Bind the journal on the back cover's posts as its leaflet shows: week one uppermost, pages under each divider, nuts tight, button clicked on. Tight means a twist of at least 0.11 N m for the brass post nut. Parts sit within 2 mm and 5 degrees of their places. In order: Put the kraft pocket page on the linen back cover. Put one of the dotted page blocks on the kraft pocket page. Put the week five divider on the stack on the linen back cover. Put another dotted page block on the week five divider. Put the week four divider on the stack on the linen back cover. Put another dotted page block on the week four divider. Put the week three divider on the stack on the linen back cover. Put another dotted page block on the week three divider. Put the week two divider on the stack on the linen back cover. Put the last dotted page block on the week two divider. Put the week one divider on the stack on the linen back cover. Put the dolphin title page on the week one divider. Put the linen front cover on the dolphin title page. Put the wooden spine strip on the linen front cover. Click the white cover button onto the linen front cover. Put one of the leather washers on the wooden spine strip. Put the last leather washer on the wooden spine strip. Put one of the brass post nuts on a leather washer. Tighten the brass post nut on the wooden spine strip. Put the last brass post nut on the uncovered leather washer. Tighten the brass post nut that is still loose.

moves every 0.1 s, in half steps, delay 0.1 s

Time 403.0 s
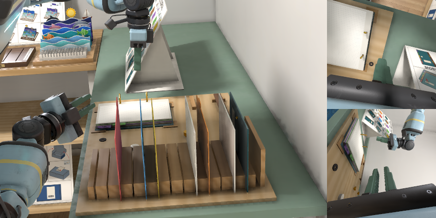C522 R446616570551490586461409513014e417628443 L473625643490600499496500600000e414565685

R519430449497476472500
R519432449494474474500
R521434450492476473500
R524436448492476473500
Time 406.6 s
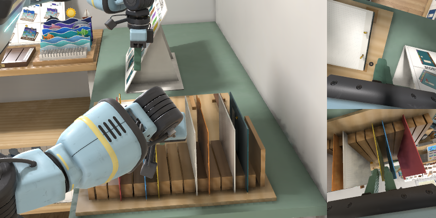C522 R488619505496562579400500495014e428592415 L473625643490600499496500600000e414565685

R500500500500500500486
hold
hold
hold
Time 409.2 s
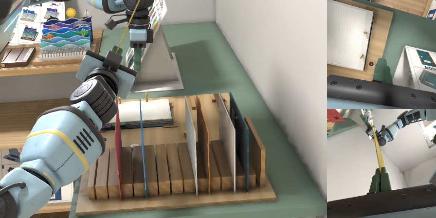C522 R466581544518479596415448505001e422610424 L473625643490600499496500600000e414565685

R465534557517516531500e538500522
R467540556515516531500e533520539
R473550557511518532500e517542556
R477554558511518532500e497562569
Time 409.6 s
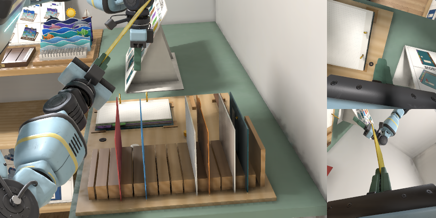C522 R458589557536475590430429508001e428615433 L473625643490600499496500600000e414565685

R483560560511518532500e478570577
R487564559509516531500e465568582
R489566561508516533500
R490566562508518535500
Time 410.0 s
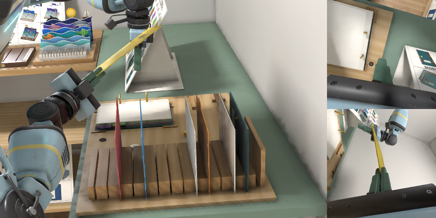C522 R454602570553480583451413510001e421630451 L473625643490600499496500600000e414565685

R493566560506518534500
R493568560506518533500
R493566560506516533500
R495564561506516534500
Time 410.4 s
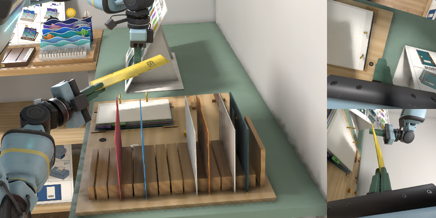C522 R452617584567491574476403510001e409639470 L473625643490600499496500600000e414565685

R496562557504518534500
R495556550504516532500
R496534530503508519500
R499512510500502506500
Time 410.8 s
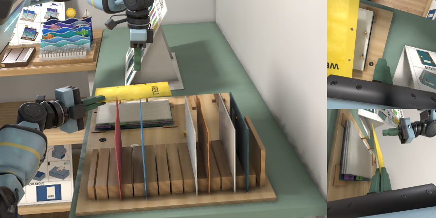C522 R451629595576506565501400509001e400641484 L473625643490600499496500600000e414565685

hold
R500498500500500500500
R500498502
R499504512498500500500
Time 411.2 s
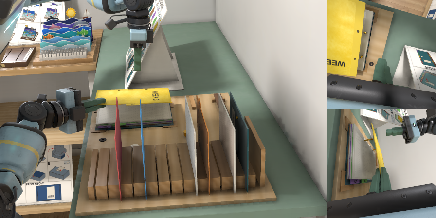C522 R451630596576507565502400509001e400641485 L473625643490600499496500600000e414565685

R499508520494500499500
R500510516
R500512506
R500512500
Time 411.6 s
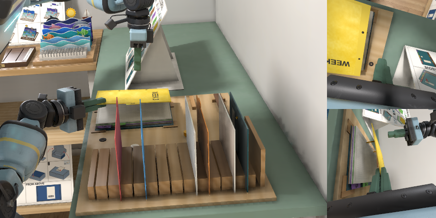C522 R451631599576509564502401511001e400641488 L473625643490600499496500600000e414565685

R500514498
R500516500496500499500
R500516500492500498500
R500516502492500498500
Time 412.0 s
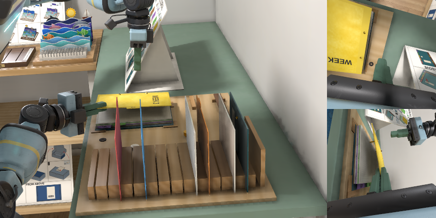C522 R451635599576509564501401513001e400641487 L473625643490600499496500600000e414565685

R500518502492500498500
R500510500494500499500
hold
R500500500
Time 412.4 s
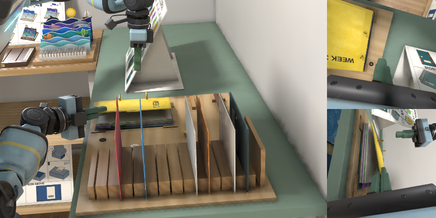C522 R451637599576511564500402518001e400641487 L473625643490600499496500600000e414565685

hold
R500500500500500500523
hold
hold
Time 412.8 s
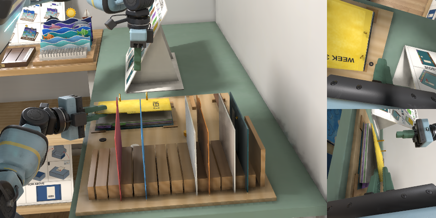C522 R451637599576511564500402518022e400641487 L473625643490600499496500600000e414565685

hold
R497500495
R484500475e496502474
R471498453
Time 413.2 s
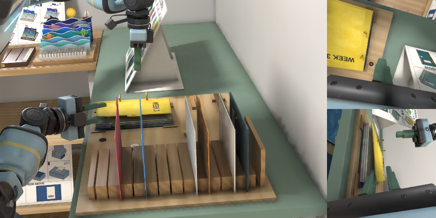C522 R450637597576511564500402518024e400641485 L473625643490600499496500600000e414565685

R473486444500494494500
R482470442500488485500
R493452445500482477500
R505438448499478471490
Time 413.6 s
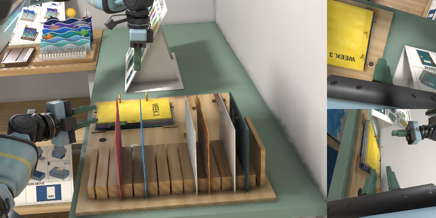C522 R446631584571504570489402518024e402640469 L473625643490600499496500600000e414565685

R515426450497476470500
R521418452497476470500e578458421
R527414451497476470500
R529414452497476470500
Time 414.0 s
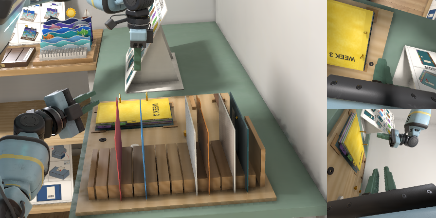C522 R450614573557492582464408515014e418631451 L473625643490600499496500600000e414565685

R531412452495476470500
R531412450495476470500
R534418449493476471500
R535424445491476471500
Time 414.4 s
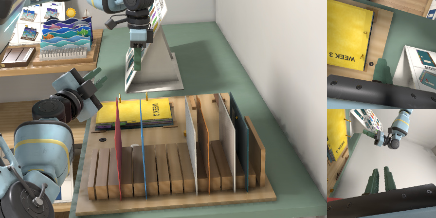C522 R457596562538485591442419510014e433613435 L473625643490600499496500600000e414565685

R534438439489476470500
R536454431485478471500
R540472425482480473500
R542486424480482474500
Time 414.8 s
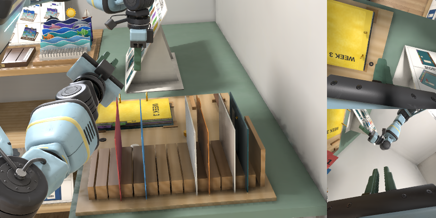C522 R466585547519489597425434507014e431597420 L473625643490600499496500600000e414565685

R542498424478482474500e467478467
R544506425477482476500e480472474
R547514427475484475500
R549522428473486477500
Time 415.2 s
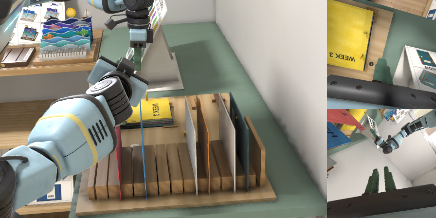C522 R476586530506504600413451507014e426591414 L473625643490600499496500600000e414565685

R551528430473486477500
R555532431473486477500
R556536434472486479500
R558538436471488478500e525482506
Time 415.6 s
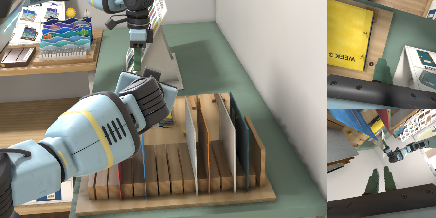C522 R488593515498524597405469505014e429588413 L473625643490600499496500600000e414565685

R557540440471488478500e529484509
R556542444470488480500e531488514
R554546450470490480500e533490517
R551548455471490478500
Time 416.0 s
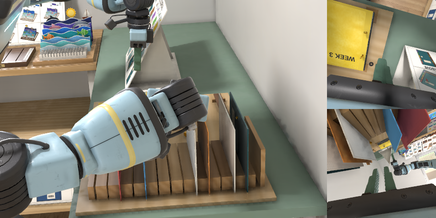C522 R501603503495545589401486502014e436585416 L473625643490600499496500600000e414565685

R544552466469488478500
R537548476470490480500
R521530489482494489500
R507510496
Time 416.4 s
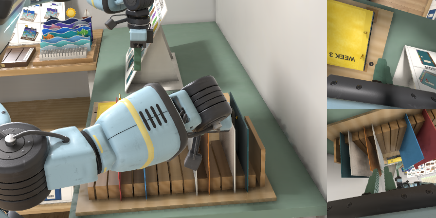C522 R509612498496561579400499495014e441584420 L473625643490600499496500600000e414565685

hold
hold
R499508512
R498516522
R497522528
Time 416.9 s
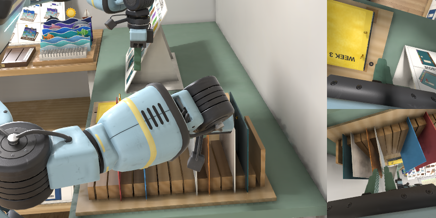C522 R509613499496561579400499495014e441585421 L473625643490600499496500600000e414565685

R499522529
R499522529
R500520525
R500512515
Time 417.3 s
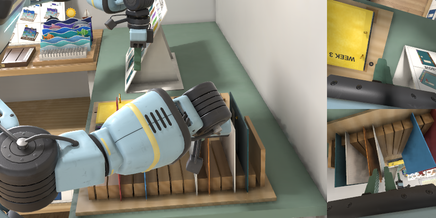C522 R508618505496562579400499495014e443588424 L473625643490600499496500600000e414565685

hold
R500500500
R500500500499500498486
hold
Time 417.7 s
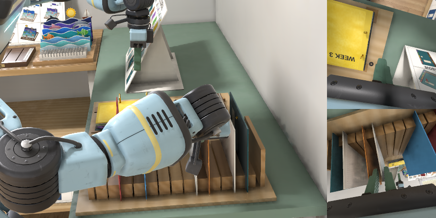C522 R508619506496562579400500495010e443588424 L473625643490600499496500600000e414565685

R500500500500500500500
hold
hold
hold
R502466500e503482495
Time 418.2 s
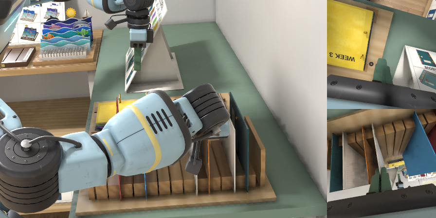C522 R508619506496562578400500495002e443588424 L473625643490600499496500600000e414565685

R501430504504500499500e506474493
R502410517516500500500e505480495
R500406531529500499500
R499406535537500501500
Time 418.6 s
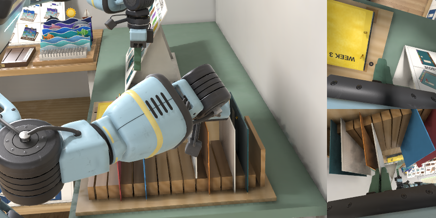C522 R508604509496555583400500495002e445584423 L473625643490600499496500600000e414565685

R499406537539500500500
R499408537539500500500
R496412538538502504500e505510512
R483430541534506511500
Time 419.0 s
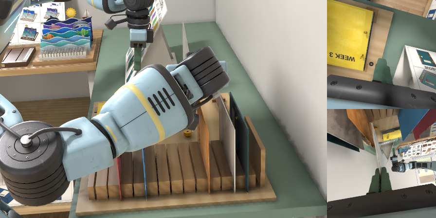C522 R508584517496530595400500496002e446587426 L473625643490600499496500600000e414565685

R468452544530510518500
R453474548527512523500
R446490550525514525500
R440502551525514525500
